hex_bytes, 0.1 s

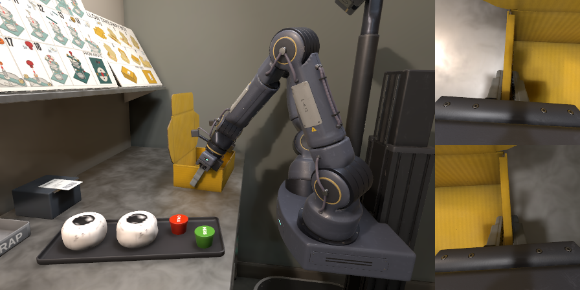R -9 337 1080, -45 87 18, 22 -8 97, 14. L -68 336 834, -50 87 3, 23 10 97, 14. Base. Camera 365, 1 24 97, 100 -3 0

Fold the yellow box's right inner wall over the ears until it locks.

80F78780280E8137EDE5B7E67887FA8248087D2E47800800800
